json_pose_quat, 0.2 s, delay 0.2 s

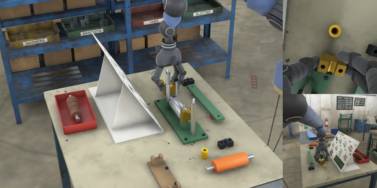R 579 -362 45, 1 0 -100, -100 -2 -1, 38, tips 0 -31 176, 15 23 176, -15 37 179. Base. Camera 1438 1013 1034, -39 -75 -54, -87 48 -3
{"arm": {"position": [0.579, -0.362, 0.045], "rotation": [0.002, -0.715, 0.699, -0.004], "gripper": 0.038, "thumb": [0.000, -0.031, 0.176], "index": [0.015, 0.023, 0.176], "middle": [-0.015, 0.037, 0.179]}, "base": [0.000, 0.000, 0.000]}

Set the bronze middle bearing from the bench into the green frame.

{"arm": {"position": [0.584, -0.349, 0.125], "gripper": 0.023, "thumb": [0.000, -0.021, 0.173], "index": [0.015, 0.021, 0.176], "middle": [-0.015, 0.020, 0.175]}}
